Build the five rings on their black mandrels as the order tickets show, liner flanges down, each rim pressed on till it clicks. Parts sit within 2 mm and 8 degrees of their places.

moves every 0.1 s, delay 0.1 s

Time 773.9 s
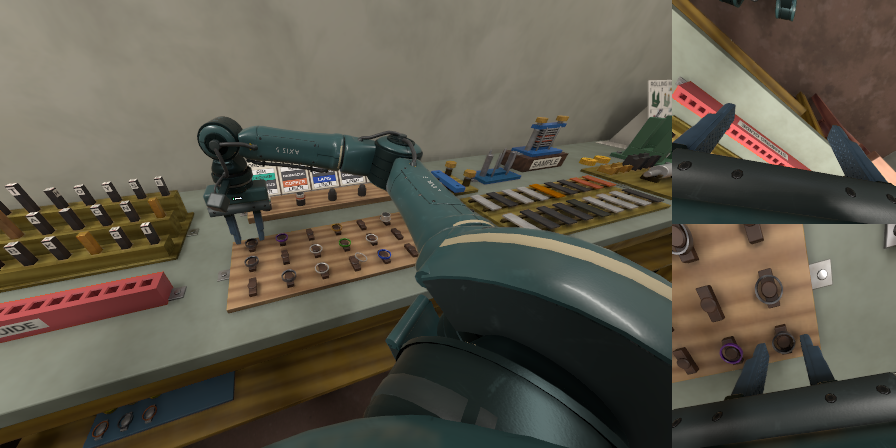C535 R454580346500600500404500471038e528536348 L395534258500600500432500427110e399492183 E452535

R500503499
R500501500
hold
R500500500500500500487
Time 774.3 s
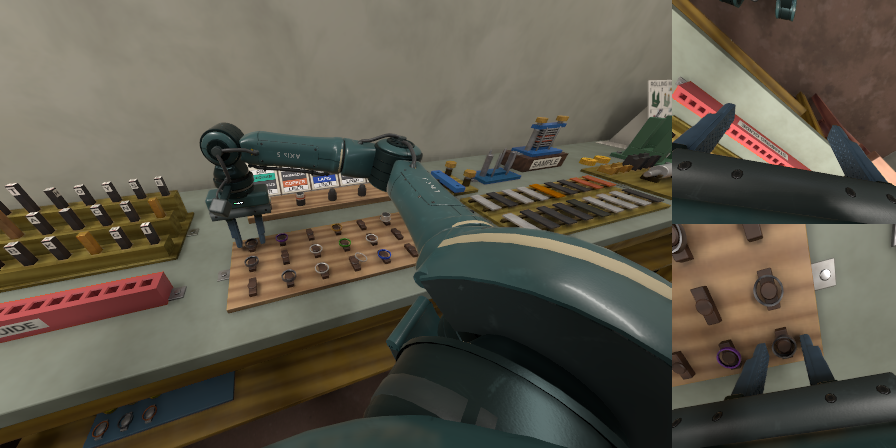C535 R454582346500600500404500471038e528537348 L395534258500600500432500427110e399492183 E452535

hold
R500500500
hold
R500499501
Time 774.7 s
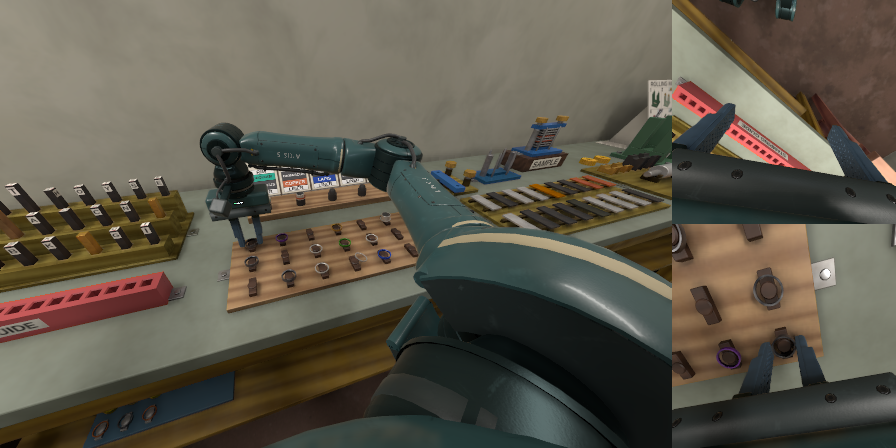C535 R454582347500600500404500471028e528537348 L395534258500600500432500427110e399492183 E452535

R502490504500500500497
R505480510
R511476523
R518477536
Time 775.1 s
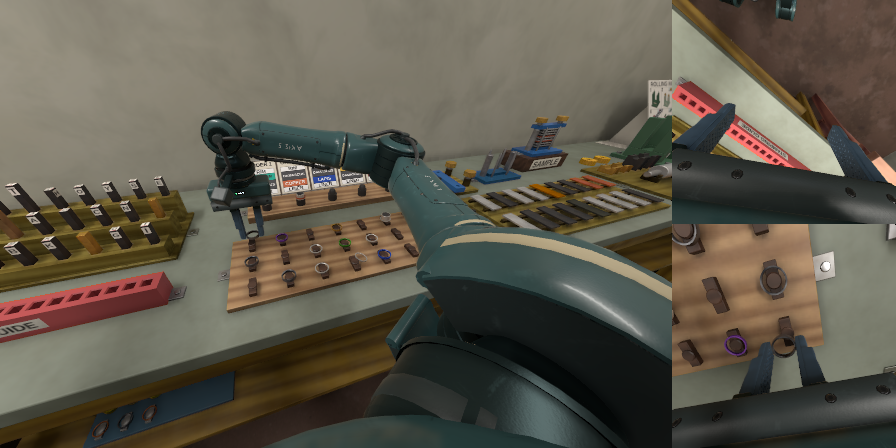C535 R455577350500600500404500471027e529536348 L395534258500600500432500427110e399492183 E452535

R522481544
R523487546
R524492548
R523496548e506494500
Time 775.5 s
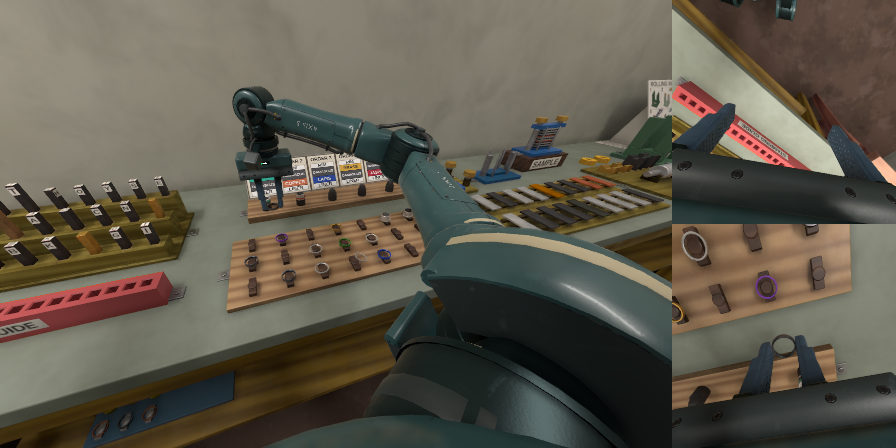C535 R465570368500600500404500471027e534533348 L395534258500600500432500427110e399492183 E452535

R523500548
R522503546
R517508535
R511510523
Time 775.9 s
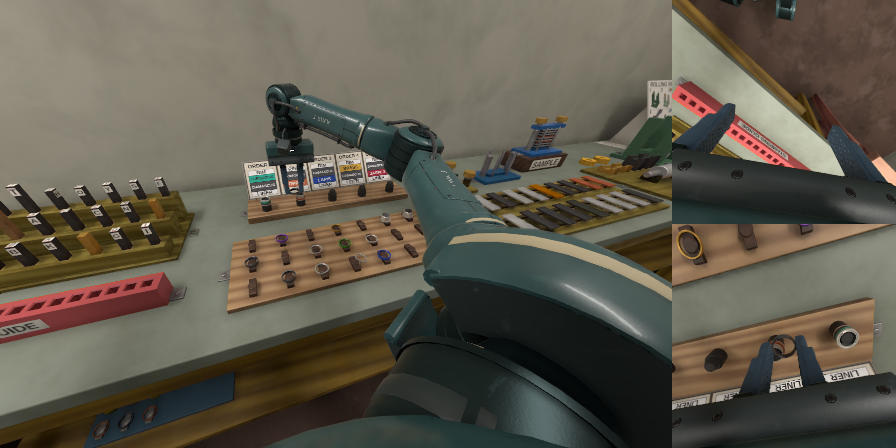C535 R475570388500600500404500471027e536532348 L395535258500600500432500427110e398492183 E452535

R505507511
hold
hold
hold
